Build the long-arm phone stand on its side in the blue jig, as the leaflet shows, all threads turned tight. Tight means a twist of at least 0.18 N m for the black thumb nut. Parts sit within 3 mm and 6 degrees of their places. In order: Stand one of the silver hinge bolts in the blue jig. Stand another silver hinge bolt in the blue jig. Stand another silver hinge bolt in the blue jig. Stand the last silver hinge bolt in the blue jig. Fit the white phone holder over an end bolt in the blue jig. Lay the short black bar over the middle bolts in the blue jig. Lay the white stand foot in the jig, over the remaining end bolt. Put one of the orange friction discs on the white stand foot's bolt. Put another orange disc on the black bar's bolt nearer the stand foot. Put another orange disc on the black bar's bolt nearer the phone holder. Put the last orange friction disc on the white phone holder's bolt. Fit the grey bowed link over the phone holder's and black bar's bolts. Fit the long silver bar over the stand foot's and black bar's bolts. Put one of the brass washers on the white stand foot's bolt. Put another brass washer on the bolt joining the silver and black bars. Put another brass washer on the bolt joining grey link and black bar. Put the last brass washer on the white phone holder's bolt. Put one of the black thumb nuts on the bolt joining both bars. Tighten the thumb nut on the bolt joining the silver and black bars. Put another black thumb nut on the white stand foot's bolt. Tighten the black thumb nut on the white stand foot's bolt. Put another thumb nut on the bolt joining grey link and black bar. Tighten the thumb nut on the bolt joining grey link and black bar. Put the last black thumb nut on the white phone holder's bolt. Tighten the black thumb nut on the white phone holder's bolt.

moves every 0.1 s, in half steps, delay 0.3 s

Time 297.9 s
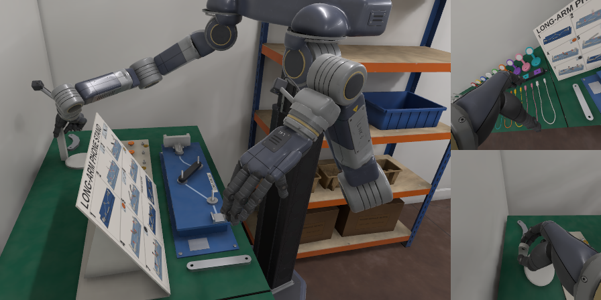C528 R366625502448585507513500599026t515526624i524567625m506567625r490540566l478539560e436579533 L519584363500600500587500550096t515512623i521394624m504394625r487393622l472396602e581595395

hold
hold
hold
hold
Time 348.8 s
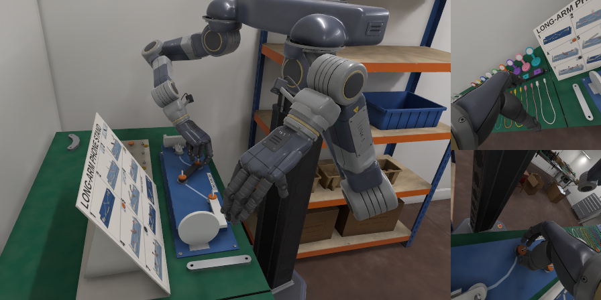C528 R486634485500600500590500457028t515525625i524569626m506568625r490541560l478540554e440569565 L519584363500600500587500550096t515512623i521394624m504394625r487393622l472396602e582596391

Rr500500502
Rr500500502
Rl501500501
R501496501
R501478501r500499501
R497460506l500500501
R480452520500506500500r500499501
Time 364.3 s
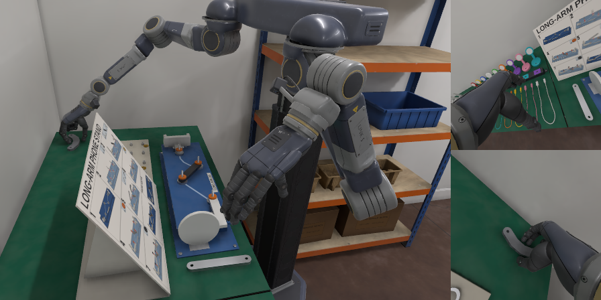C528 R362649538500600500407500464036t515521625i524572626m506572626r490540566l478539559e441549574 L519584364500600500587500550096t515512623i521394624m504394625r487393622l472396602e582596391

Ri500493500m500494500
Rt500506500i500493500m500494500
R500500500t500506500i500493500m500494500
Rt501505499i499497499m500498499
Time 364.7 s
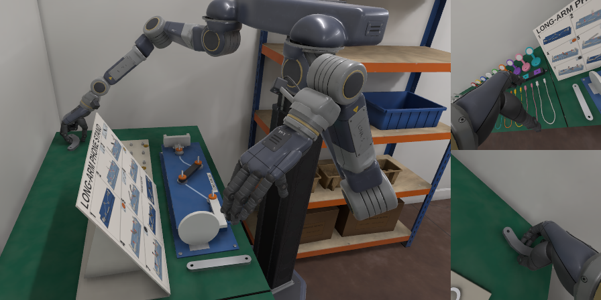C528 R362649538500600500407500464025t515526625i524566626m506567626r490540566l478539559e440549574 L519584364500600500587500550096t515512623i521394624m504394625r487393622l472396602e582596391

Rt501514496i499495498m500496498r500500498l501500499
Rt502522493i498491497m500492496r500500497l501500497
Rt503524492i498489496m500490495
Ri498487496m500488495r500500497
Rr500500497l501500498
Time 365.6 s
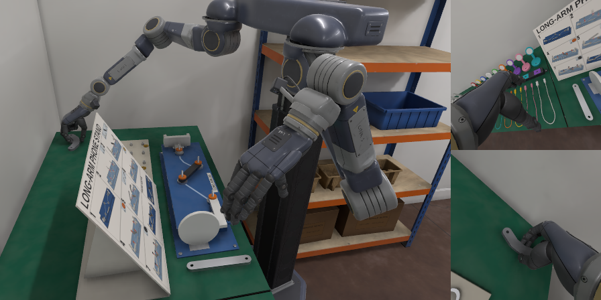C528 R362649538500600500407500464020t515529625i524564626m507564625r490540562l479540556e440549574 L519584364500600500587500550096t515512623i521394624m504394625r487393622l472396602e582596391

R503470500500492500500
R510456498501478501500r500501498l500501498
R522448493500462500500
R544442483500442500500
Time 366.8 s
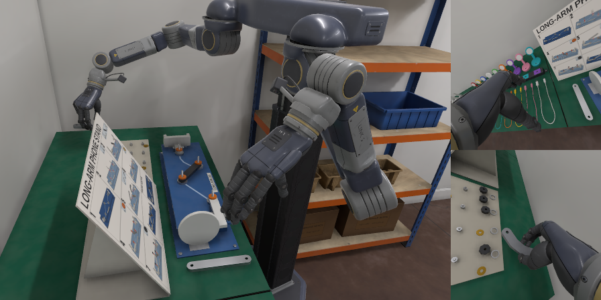C528 R389627527499600500481500402020t515529624i524563626m507564625r490542556l478542551e455552588 L519584364500600500587500550096t515512623i521394624m504394625r487393622l472396602e582596391

R603488458501416499500
R601492459501416499500e472494477
R601494459501416499500e466502469
R603496458501416499500e458498460
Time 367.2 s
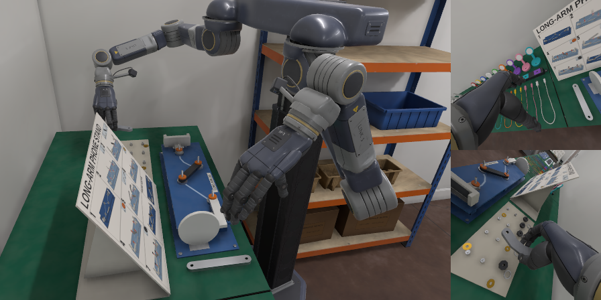C528 R411624518499600499545500411020t515529624i524563626m507564625r490542556l478542551e452550585 L519584364500600500587500550096t515512623i521394624m504394625r487393622l472396602e582596391

R603496458501416499500
R603498460501416499500
R600500461501416499500t504523493m498489496r500501500
R600502461500416497500
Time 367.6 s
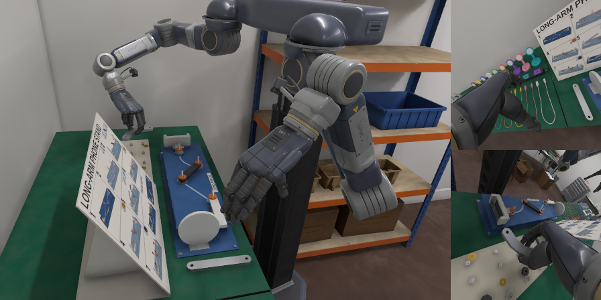C528 R433622508499600500590501456020t515529624i524563626m507564625r490542556l478542551e444549577 L519584364500600500587500550096t515512623i521394624m504394625r487393622l472396602e582596391

R600504461499418499500
R592504464500426500500
R582506469500434500500
R564508477500448500500
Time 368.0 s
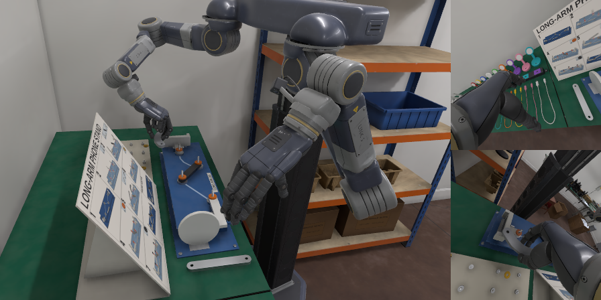C528 R452623500500600500599500512021t515528625i524564626m506564625r490543556l478542551e434549565 L519584363500600500587500550096t515512623i521394624m504394625r487393622l472396602e582596391

R544506483500464500500e488522433
R524504492500480497500e495516463
Rt502523492m500490496
hold
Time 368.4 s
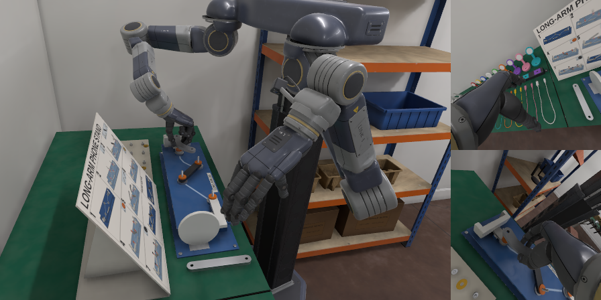C528 R471624493499600501578500562021t516528625i524564626m505564625r490543556l478542551e426552538 L519584363500600500587500550096t515512623i521394624m504394625r487393622l472396602e582596391

hold
hold
hold
R501504501499502501500
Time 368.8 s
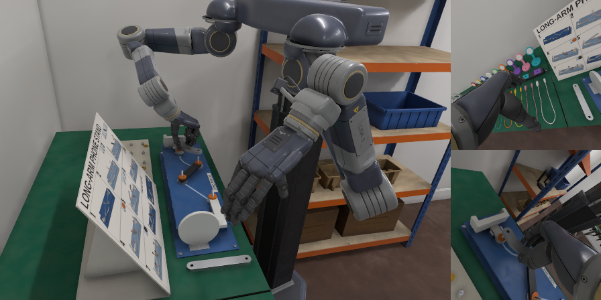C528 R473625492500600501575499566021t515528625i524564626m506564625r490543556l478542551e426553537 L519584363500600500587500550096t515512623i521394624m504394625r487393622l472396602e582596391

R503510503
R503510503
R501508501t501523492
R501508501
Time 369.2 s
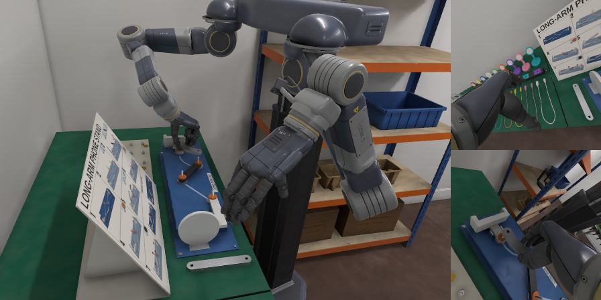C528 R473625492500600500575500566021t515528625i524564626m506564625r490543556l478542551e426553537 L519584363500600500587500550096t515512623i521394624m504394625r487393622l472396602e582596391

R501508501
R501508501
R500506503
R500504503
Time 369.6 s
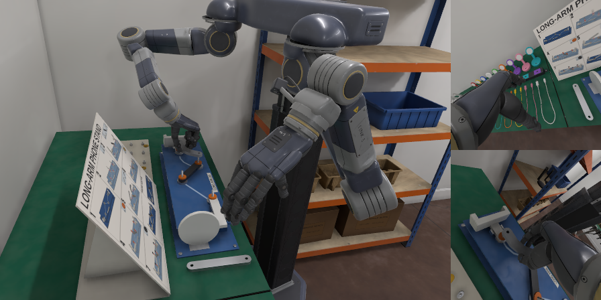C528 R473628492500600500575500566021t514528624i524563626m506564625r490543556l478542551e426554537 L519584363500600500587500550096t515512623i521394624m504394625r487393622l472396602e582596391

hold
hold
hold
R501508501
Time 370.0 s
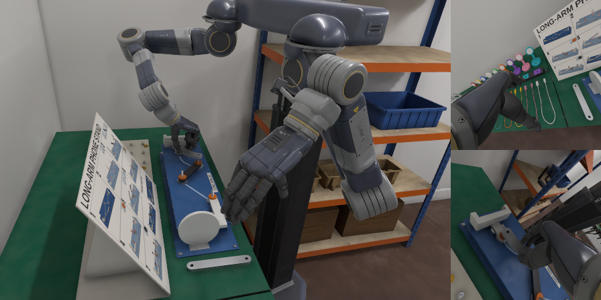C528 R473629492500600500575500566021t514528624i524563626m506564625r490543556l478542551e426555537 L519584363500600500587500550096t515512623i521394624m504394625r487393622l472396602e582596391

R501516501
R501518501
R501514501t501518495i499491497m500492497
R500508503t500506499i500497499m500497499
Rt500499500i500501500m500501500
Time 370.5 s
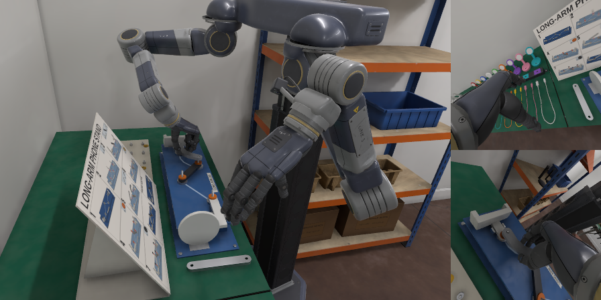C528 R473631492500600500575500566021t514528624i524563626m506564625r490543556l478542551e426556536 L519584363500600500587500550096t515512623i521394624m504394625r487393622l472396602e582596391

Rt500498500i500502500m500502500
Rt500497500i500503500m500503500
Rt500496500i500504500m500504500
Ri500505500m500504500r500498503l501498502
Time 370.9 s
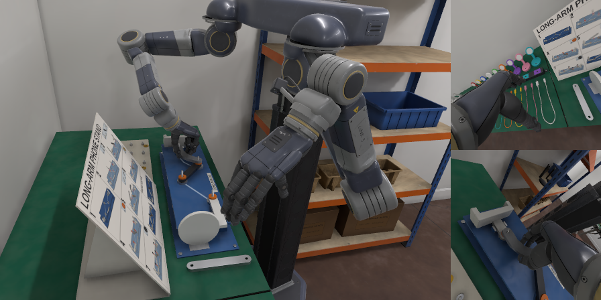C528 R473633492500600500575500566024t514526625i524565626m506565626r490543556l478542551e426557536 L519584363500600500587500550096t515512623i521394624m504394625r487393622l472396602e582596391

Rt501498500r500499503l501497504
Rt501500500r500498507l500498504
Rr500500504l500499503
Rr500500504
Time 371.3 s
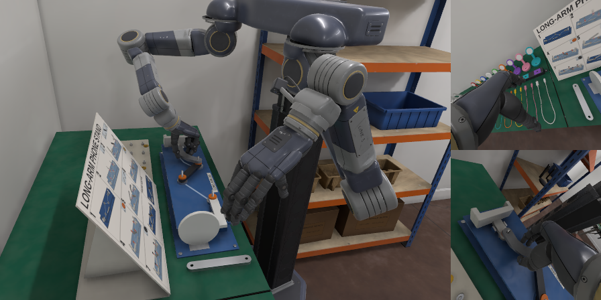C528 R473633492500600500575500566031t514523625i524569626m506569626r490543557l478542551e426557536 L519584363500600500587500550096t515512623i521394624m504394625r487393622l472396602e582596391

Ri500499500r500500502l500500502
hold
Rr500500502l500500502
Rr500500502
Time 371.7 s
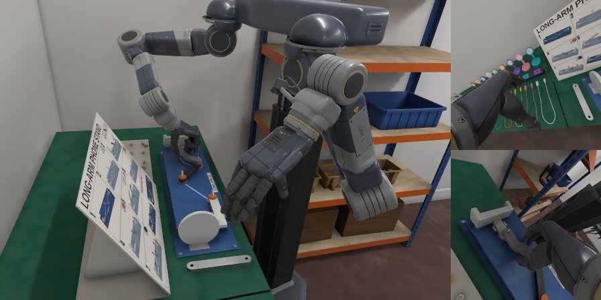C528 R473633492500600500575500566032t515523625i524570626m506571626r490541564l478539557e426557536 L519584363500600500587500550096t515512623i521394624m504394625r487393622l472396602e582596391

Rr500499501l501500502
Rr500499501
hold
Rl500500501
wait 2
R500482503
R500464503
R501450501
R503448503
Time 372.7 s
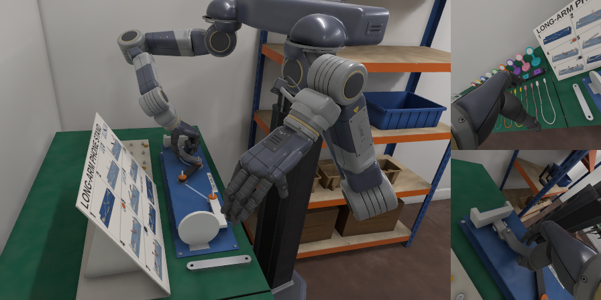C528 R473632492500600500575500566032t515523625i524570626m506571626r490540566l479539560e426556536 L519584363500600500587500550096t515512623i521394624m504394625r487393622l472396602e582596391

R500466503
hold
R501500501
hold
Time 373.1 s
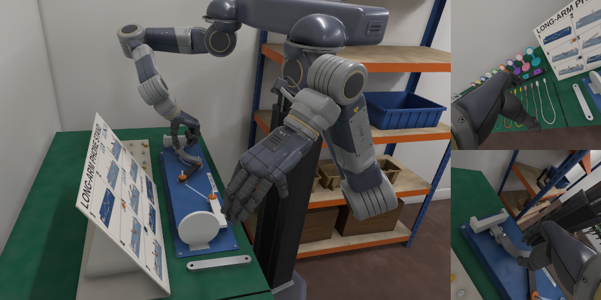C528 R473622492500600500575500566032t515523625i524570626m506571626r490540566l479539560e425551538 L519584363500600500587500550096t515512623i521394624m504394625r487393622l472396602e582596391

hold
B494505500
B484513500
B473522500
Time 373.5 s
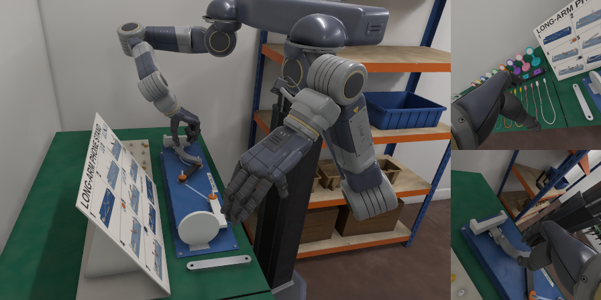C528 R473622492500600500575500566032t515523625i524570626m506571626r490540566l479539560e425551538 L519584363500600500587500550096t515512623i521394624m504394625r487393622l472396602e582596391

B464529500
B457534501
B455537501
B456536500
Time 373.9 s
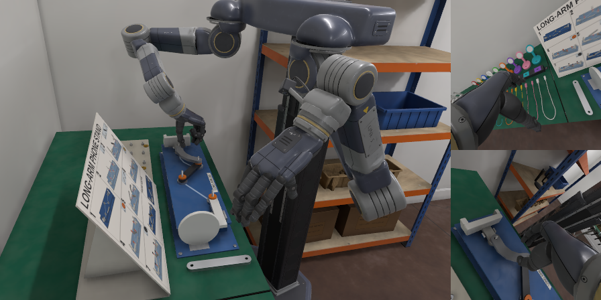C528 R480622491501600500575500566032t515523625i524570626m506571626r490540566l479539560e434551536 L525584363501600500587499550096t515512623i521394624m504394625r487393622l472396602e590596390

B459533500
B465528501
B474521501
B485512500
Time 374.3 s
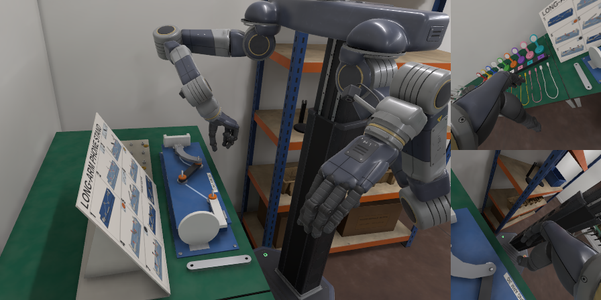C528 R507621487500600500575500566032t515523625i524570626m506571626r490540566l479539560e458551532 L553584358500600500587500550096t515512623i521394624m504394625r487393622l472396602e615596386

R495500503500500500500 B495504500
R492502503
hold
hold
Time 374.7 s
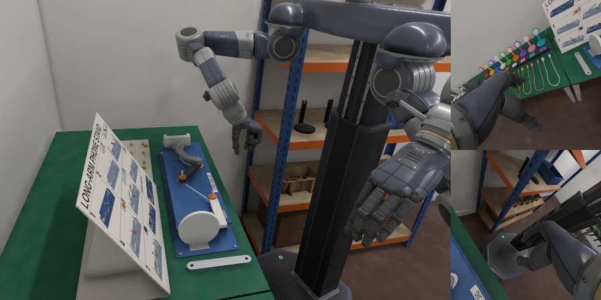C528 R523621484499600500575500566032t515523625i524570626m506571626r490540566l479539560e474550530 L569584355500600500587500550096t515512623i521394624m504394625r487393622l472396602e630596383

hold
hold
hold
hold
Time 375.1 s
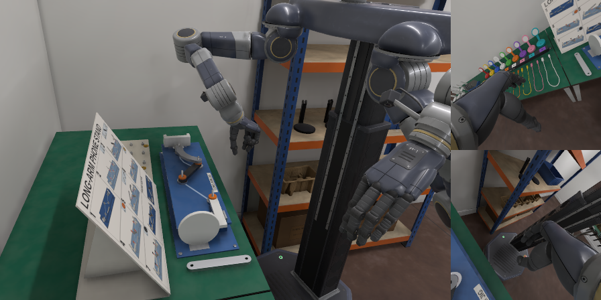C528 R521622484500600500575500566032t515523625i524570626m506571626r490540566l479539560e473550529 L567584355501600500587499550096t515512623i521394624m504394625r487393622l472396602e630596383

hold
hold
R501480501500502500500t500498500i500502500m500502500
R503462497500506500500
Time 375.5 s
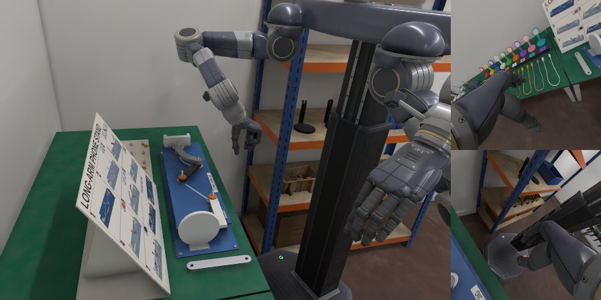C528 R522622484499600500575500566032t515523625i524570626m506571626r490540566l479539560e474550529 L568584355500600500587500550096t515512623i521394624m504394625r487393622l472396602e630596383

R499452480500520500500
R493448456500534500500
R488456433500546500500
R484468413500552500500
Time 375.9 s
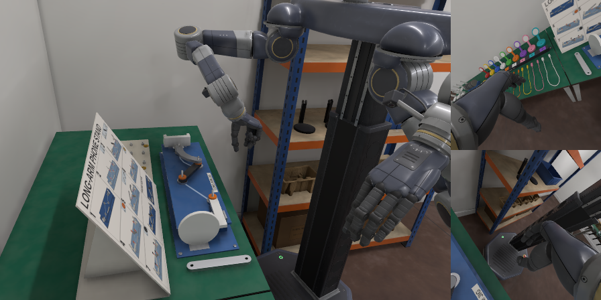C528 R521618484500600500577500564035t515522625i524571626m506572626r490540566l479539560e473548530 L568584355500600500587500550096t515512623i521394624m504394625r487393622l472396602e630596383

R485478403500552500500
R486486402499552501500
R485492403497552500500
R483498402497554500500
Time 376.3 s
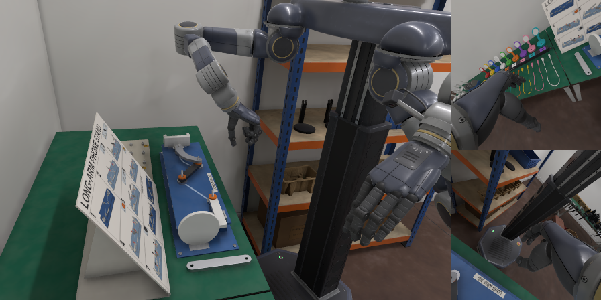C528 R518607466500600501595500531036t515521625i524572626m506572626r490540566l479539560e473545524 L568584355500600500587500550096t515512623i521394624m504394625r487393622l472396602e630596383

R483506402499554501500
R483510402499552501500
R485516403499552501500
R483522405499554501500
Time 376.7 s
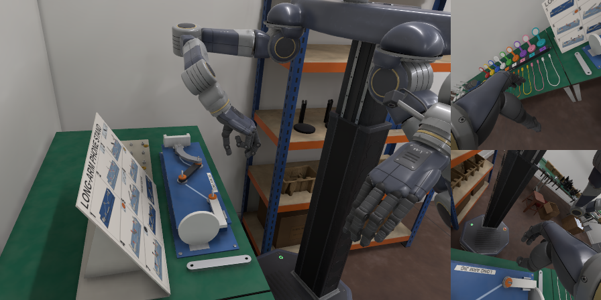C528 R515606447500600501600500496036t515521625i524572626m506572626r490540566l479539560e473545517 L568584355500600500587500550096t515512623i521394624m504394625r487393622l472396602e630596383

R484530407499554501500
R485536409497552500500
R485544412499552501500e513518453
R486552417499554501500e516518450
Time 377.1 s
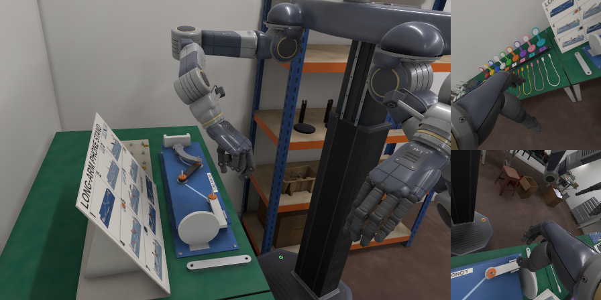C528 R511610421500600501588501452036t515521625i524572626m506572626r490540566l479539560e474546504 L568584355500600500587500550096t515512623i521394624m504394625r487393622l472396602e630596383

R487562424497554503500e517516454
R489570434497552503500e521516446
R493576454499548501500
R494574471499542501500
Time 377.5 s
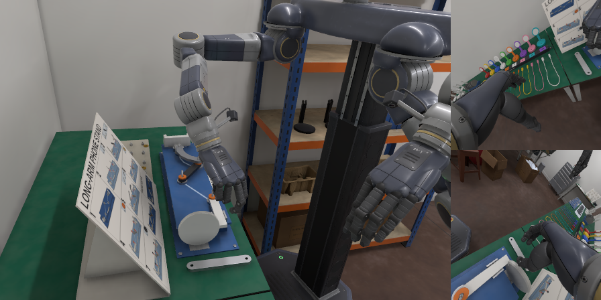C528 R508620401501600501561500421036t515521625i524572626m506572626r490540566l479539560e478550492 L568584355500600500587500550096t515512623i521394624m504394625r487393622l472396602e630596383

R496562486497532503500
R500548497497524503500
R500526503499514501500
R502508504
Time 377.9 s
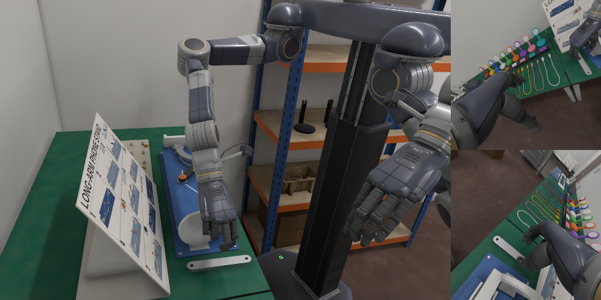C528 R506634392501600501533500406036t515521625i524572626m506572626r490540566l479539560e481551485 L568584355500600500587500550096t515512623i521394624m504394625r487393622l472396602e630596383

hold
hold
R500514503
R501530501
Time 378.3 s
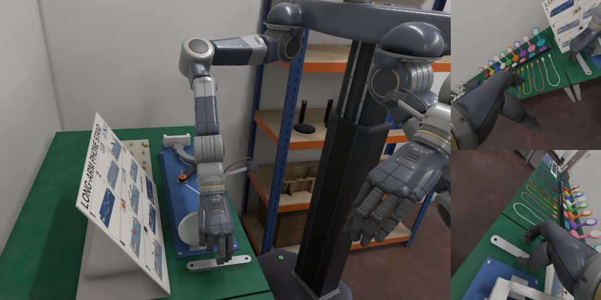C528 R506641391500600500522500402036t515521625i524572626m506572626r490540566l479539560e483551482 L568584355500600500587500550096t515512623i521394624m504394625r487393622l472396602e630596383

R503534503
R500528503
R500520503
R501512501
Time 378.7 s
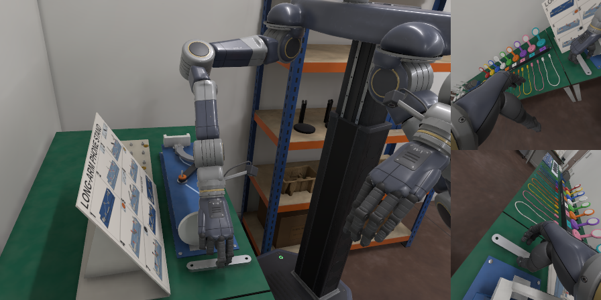C528 R506645391500600500522500402036t515521625i524572626m506572626r490540566l479539560e484555481 L568584355500600500587500550096t515512623i521394624m504394625r487393622l472396602e630596383

R501506501
hold
hold
R502500504t500506500i500494500m500495500
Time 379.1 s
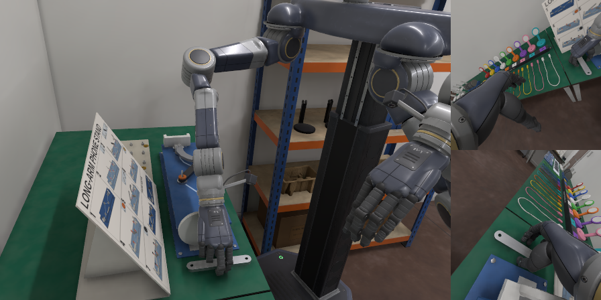C528 R506649391500600500522500402036t515521625i524572626m506572626r490540566l479539560e485557481 L568584355500600500587500550096t515512623i521394624m504394625r487393622l472396602e630596383

Rt500507500i500493500m500494500
Ri500493500
Rt500507499i500493499m500494499
Rt500506500i500493500m500494500
Rt500503500i500498500
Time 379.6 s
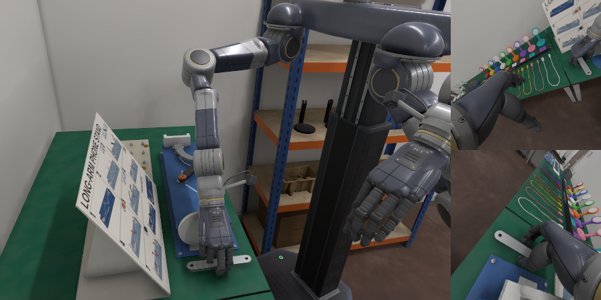C528 R506649391500600500522500402029t515524625i524568626m506569626r490540566l479539560e485558481 L568584355500600500587500550096t515512623i521394624m504394625r487393622l472396602e630596383

Rt500502499i499498499m500500499
Rt501511497i499495498m500497498r500500499l500500499
Rt502519494i498491497m500493497r500500497l500500497
Rt502524492i498489496m500490496l501500497
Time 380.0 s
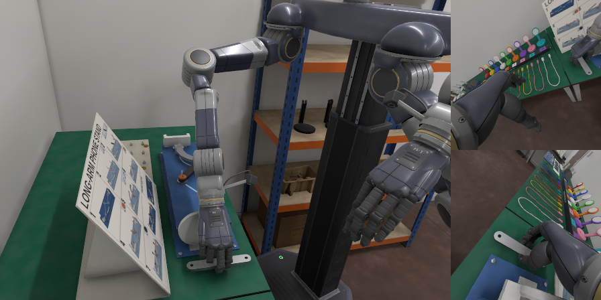C528 R506649391500600500522500402021t515527625i524563626m506563626r490540566l479539560e485557481 L568584355500600500587500550096t515512623i521394624m504394625r487393622l472396602e630596383

Rt502522493i498488496r500500497
Rr500500497l501501498
Rm499490496l500500498
Rr500500497l500500498
Rr500500497l500500498
